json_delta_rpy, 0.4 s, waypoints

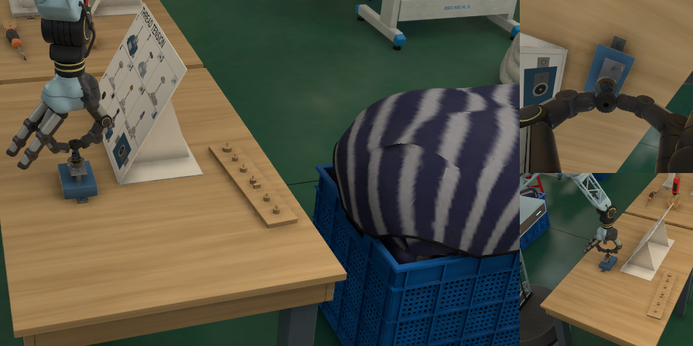R 591 156 94, 0 0 -100, -98 -18 0, 23, tips 0 -24 159, 30 125 157, 0 22 161, -30 124 157. Camera 251 -1349 952, 40 76 -51, 90 -43 6

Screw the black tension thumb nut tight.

{"arm": {"position": {"x": -0.5, "y": 0.9, "z": -0.8}, "rotation": {"roll": 0.5, "pitch": -0.1, "yaw": -15.3}, "grip": 0.04, "thumb": {"thumb_x": 0.0, "thumb_y": 4.5, "thumb_z": -3.4}, "index": {"index_x": 0.0, "index_y": -9.6, "index_z": 7.7}, "middle": {"middle_x": 0.0, "middle_y": -10.3, "middle_z": -5.1}, "ring": {"ring_x": 0.0, "ring_y": -9.6, "ring_z": 7.7}}}
